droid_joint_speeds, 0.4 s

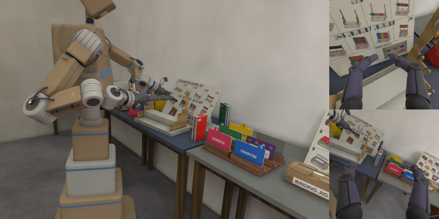R joints -37 20 50 139 -58 11 116, 305 -306 263, 81 55 -20, 58 -74 35, 126, tips 0 -74 146, 0 74 147. L joints 63 15 -114 101 70 -91 137, 497 131 161, 84 11 -54, 12 -99 -1, 26, tips 0 21 146, 0 -21 147. Torso joints 562. Base. Camera 126 -1267 506, 21 94 -28, 98 -21 5

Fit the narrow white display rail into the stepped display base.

[0.00, 0.00, 0.00, -0.01, 0.00, 0.01, 0.00, 0.00, 0.000, 0.000, 0.000, 0.000, 0.000, 0.000, 0.00, -0.01, 0.00, 0.00, 0.00, 0.00, 0.00, 0.80, 0.000, 0.000, 0.000, 0.000, 0.000, 0.000, 0.000, -0.002, 0.189, -0.167]
